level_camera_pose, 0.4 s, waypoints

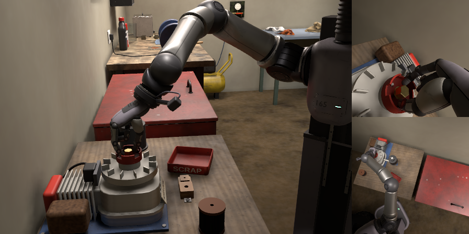R -117 343 708, 0 100 0, -97 0 -25, 10, tips 6 23 104, 20 54 105, 6 38 59, -8 35 51. Base. Camera 502, -1 35 94, 100 3 0
R471586427500600500403500475010t500500500i500500500m500500500r500500500 B500500500

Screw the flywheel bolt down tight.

R471586427500600500403500475000t504516498i499484496r500500499
